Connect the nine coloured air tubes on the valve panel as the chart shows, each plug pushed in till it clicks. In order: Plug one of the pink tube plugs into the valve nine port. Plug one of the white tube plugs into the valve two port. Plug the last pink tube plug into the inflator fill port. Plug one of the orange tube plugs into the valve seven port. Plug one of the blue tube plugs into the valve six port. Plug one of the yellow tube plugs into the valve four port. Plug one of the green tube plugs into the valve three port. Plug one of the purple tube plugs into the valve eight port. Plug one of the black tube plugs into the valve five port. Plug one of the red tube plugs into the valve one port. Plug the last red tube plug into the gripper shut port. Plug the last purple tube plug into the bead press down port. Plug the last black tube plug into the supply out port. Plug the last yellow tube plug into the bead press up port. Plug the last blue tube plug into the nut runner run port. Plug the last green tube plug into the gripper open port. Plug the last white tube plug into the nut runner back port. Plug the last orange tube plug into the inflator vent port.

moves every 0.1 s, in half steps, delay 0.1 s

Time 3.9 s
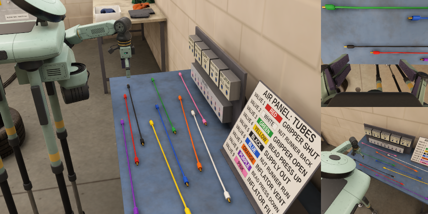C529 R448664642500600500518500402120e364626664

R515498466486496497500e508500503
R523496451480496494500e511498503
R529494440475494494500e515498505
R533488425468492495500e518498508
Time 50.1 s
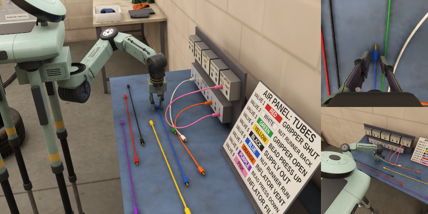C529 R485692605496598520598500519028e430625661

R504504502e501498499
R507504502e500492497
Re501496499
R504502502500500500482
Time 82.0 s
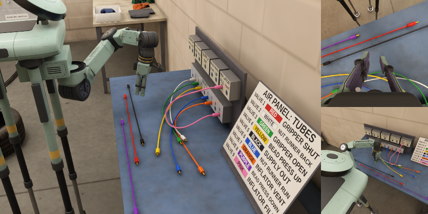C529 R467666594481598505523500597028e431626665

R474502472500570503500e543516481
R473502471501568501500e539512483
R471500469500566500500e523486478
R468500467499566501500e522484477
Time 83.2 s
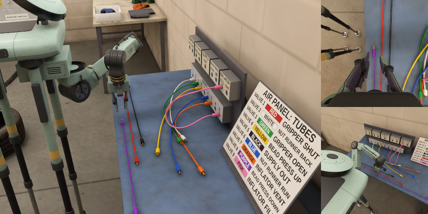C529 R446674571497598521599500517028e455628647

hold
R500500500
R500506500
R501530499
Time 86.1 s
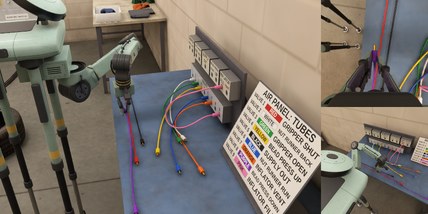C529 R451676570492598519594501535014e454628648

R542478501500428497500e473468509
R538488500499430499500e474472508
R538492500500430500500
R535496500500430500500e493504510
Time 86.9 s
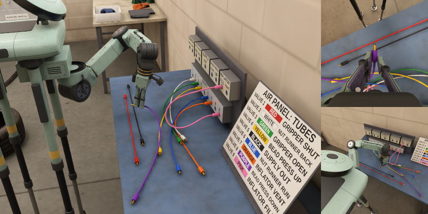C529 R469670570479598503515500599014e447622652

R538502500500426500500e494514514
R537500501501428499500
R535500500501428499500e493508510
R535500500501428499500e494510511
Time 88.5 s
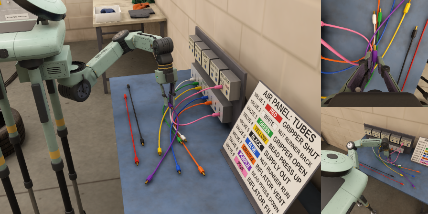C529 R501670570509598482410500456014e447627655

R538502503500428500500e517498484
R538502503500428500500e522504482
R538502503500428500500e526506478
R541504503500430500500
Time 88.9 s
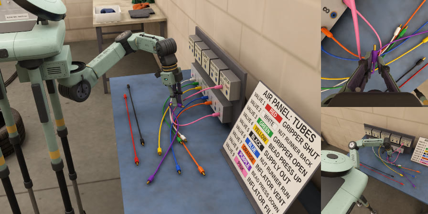C529 R509670571516598489446500416014e451628652

R547506503501430499500
R555510503501434499500e534504466
R565516505500440500500e541520464
R578528509500456500500e538518464
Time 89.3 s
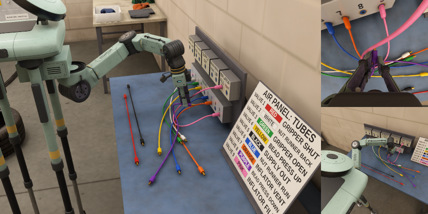C529 R519671572519598499495500400014e457627645

R583532510501474499500e534514463
R569534506500490497500
R548528507
R527516505
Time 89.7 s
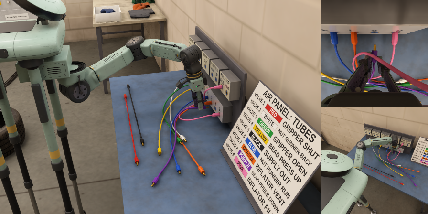C529 R536678573518598504518500402014e465631637

hold
R500502500
hold
hold
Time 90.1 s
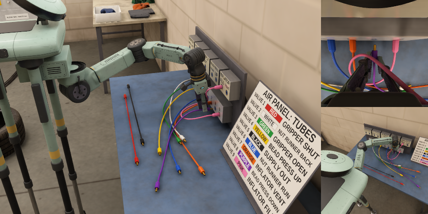C529 R539680574519598503518500402014e466633637

R504502502500498500500
R508502503500494500500
R510502502
R510500502
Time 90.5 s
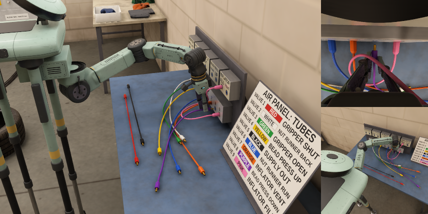C529 R540680574519598504520500402014e466633636

R514500503
R517500503
R518502502
R523502503
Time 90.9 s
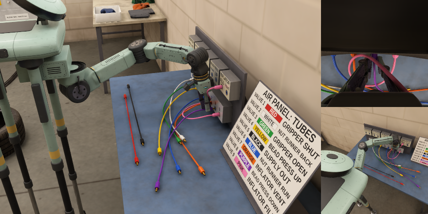C529 R543680575519598504520500402014e467633635

R524502505
R524502505
R521504505
hold
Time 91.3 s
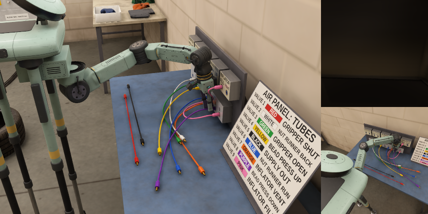C529 R545680575519598504520500402014e468634633

R506502503e500492497
R499502501
R497502500
hold
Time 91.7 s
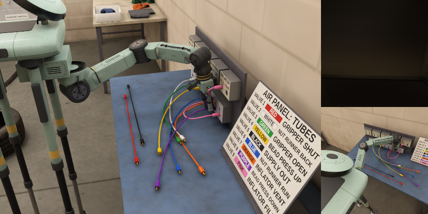C529 R546680575520598504520500402014e468633634

hold
hold
R499502501501500501514
hold
hold
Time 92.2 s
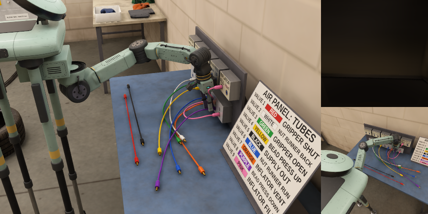C529 R545680575520598504520500402014e468633634

hold
hold
hold
R499486499
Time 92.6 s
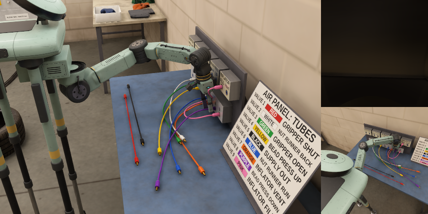C529 R545680575519598504520500402028e468633634

R496464498
R492434497
R486406497e489458488
R485390495499508501500e486446483
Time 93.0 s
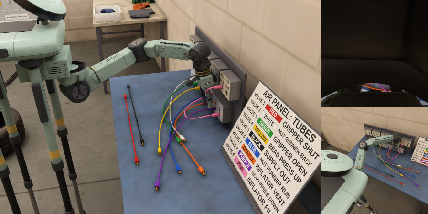C529 R544673575519598504520501402028e467630633

R483384494500518500500e486448480
R476390489500528500500e486454483
R465396483500538500500e483460488
R453420476500542500500e483468497
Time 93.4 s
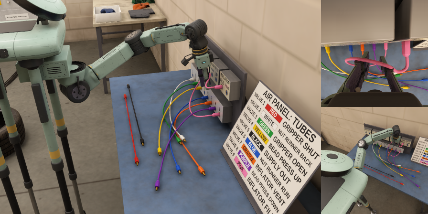C529 R540649574520598502508500400028e464619629

R437442468500546500500
R423464462500550500500
R418488459500548500500
R416506458500548500500e491510525
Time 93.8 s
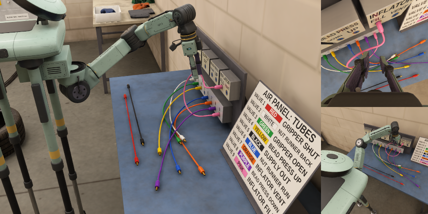C529 R527635567520598495474500404028e460615631

R415516456500550503500e494514522
R415524459500548503500
R418532459499548501500
R418538459499550501500
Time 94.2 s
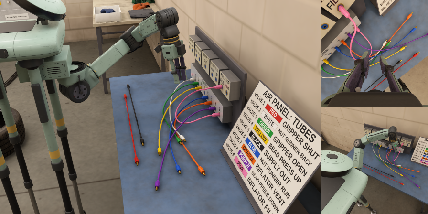C529 R509637558517598489442501419028e459618636

R421544459500550503500e512534510
R425550461500548503500e514534506
R423556462499548501500e517542503
R425560464499544501500e518544499
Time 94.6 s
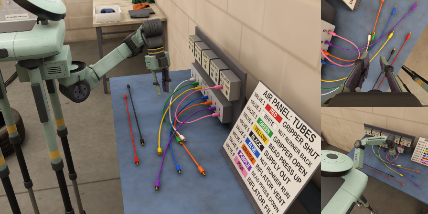C529 R491646550512598483416501445028e461625639

R422568461500540503500e520542495
R427576464500530503500
R439582470499520501500
R458576479500510500500
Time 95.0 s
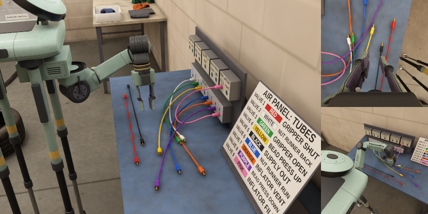C529 R475661542506598480404500471028e465634638

R478562488
R490540495
R497520500499500501500
hold
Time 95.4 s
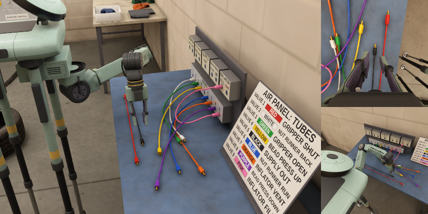C529 R469674539506598480403501476028e467640637

hold
hold
hold
R501528499500504500500e500510503
R503558497500508500500e501526507
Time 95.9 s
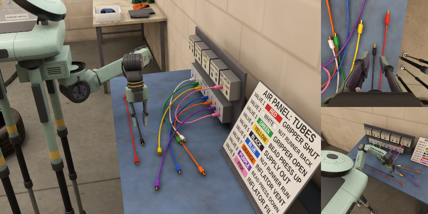C529 R469675539505598480403500476028e467641638

R503572497501508501500
R501568499500506500500
R500550500
R500532500
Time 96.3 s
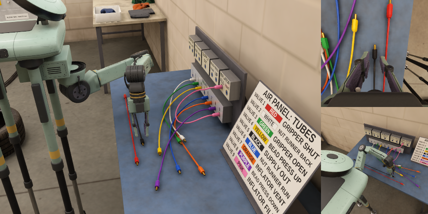C529 R470688538504598480402500481028e468648639

R500516500
R500510500
hold
hold
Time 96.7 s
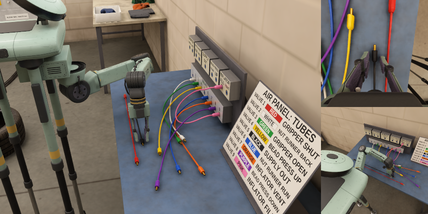C529 R470693538504598480402500481028e468651639

R500502500500500500472
hold
hold
hold
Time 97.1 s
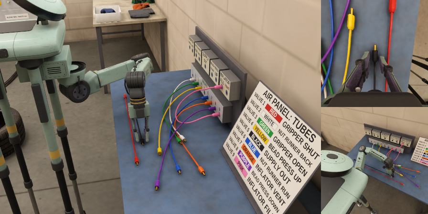C529 R470693538504598480402500481022e468651639

hold
hold
hold
hold
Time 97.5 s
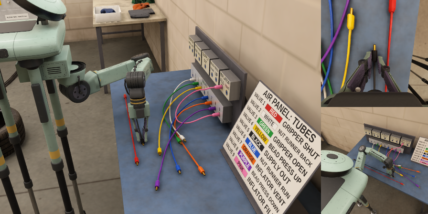C529 R470693538504598480402500481014e468651639

hold
hold
R500476500
R500448506
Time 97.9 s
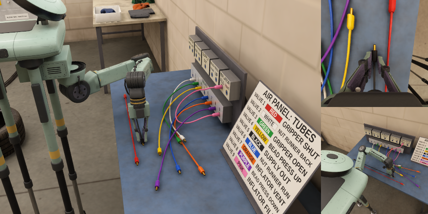C529 R470693538504598480402500481014e468651639

R501422521501498501500e487456510
R502410540501492501500
R502422567500482500500
R504442592500470500500
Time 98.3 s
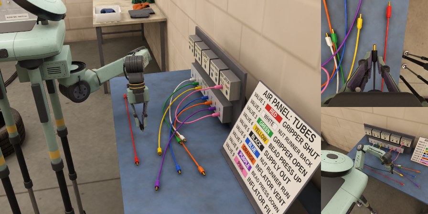C529 R470676544505598480403500477014e465644642

R504468603501462501500
R503488602501456501500e419500577
R503498599501452501500e413500571
R503500599501450501500
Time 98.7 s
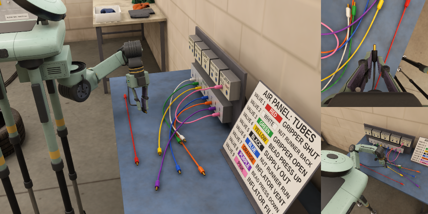C529 R471670566511598482414500450014e450643658

R506500599501450501500e399488559
R508500596503450500500e392474552
R517500594503450500500e408482537
R531500591501450501500e428494526
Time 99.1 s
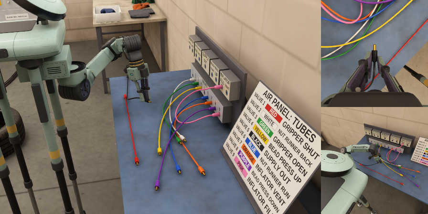C529 R472670587516598487438500421014e429641671

R551500584501450501500e454488513
R564500568501452501500
R579500552503450500500
R588502538501450499500
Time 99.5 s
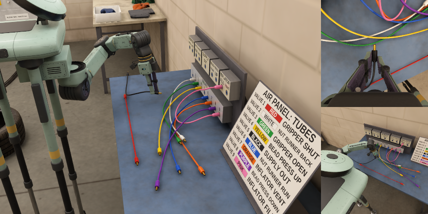C529 R484670604518598494471499404014e418639674

R597502527501452499500
R601502520501456499500e555472470
R611510519501462499500e562478466
R614518519501470499500e568492464
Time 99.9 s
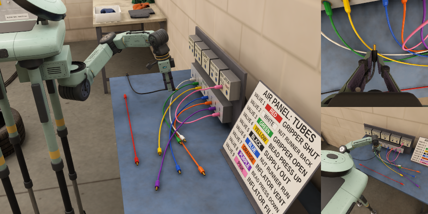C529 R505671610518598501506500400014e427634670

R608528516500482497500e565506467
R599536514502492496500e559516469
R576536511e545518477
R552530506e532518484
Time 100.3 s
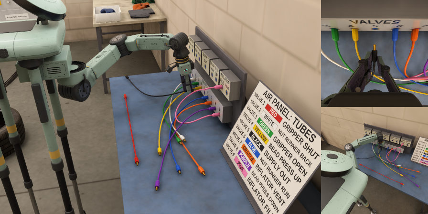C529 R526677614518598503518500402014e441634662

R528516501e516508491
hold
R502500496500500500500
hold
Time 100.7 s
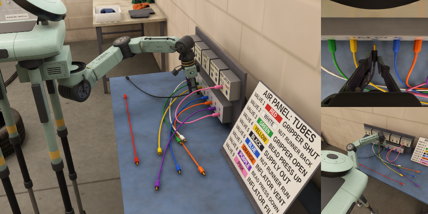C529 R531680615519598503517500402014e445636660

R501502499
R508500500500498500500
R516500502
R518500502500498500500
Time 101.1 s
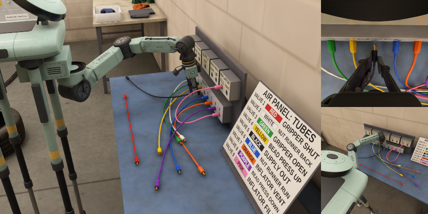C529 R533680615519598504518500402014e445637660

R518500502
R518500502
R521500502
R524502502
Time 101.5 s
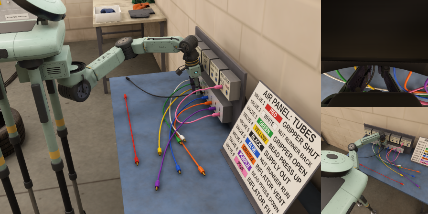C529 R536680615518598504519500402014e448637658

R523502503
R521502502
R516502502
R506500500
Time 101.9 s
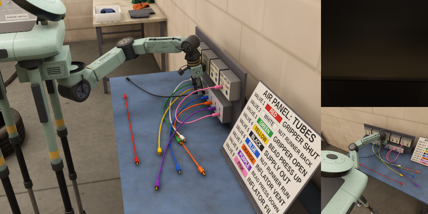C529 R538680616519598504519500402014e450637657

R499500499
R497500497
hold
hold
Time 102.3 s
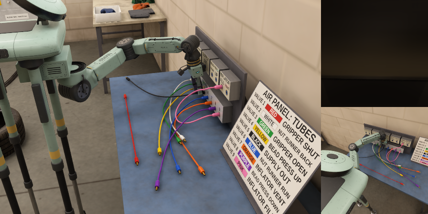C529 R538680616519598504519500402014e449637657

R499500499500500500514
hold
hold
hold
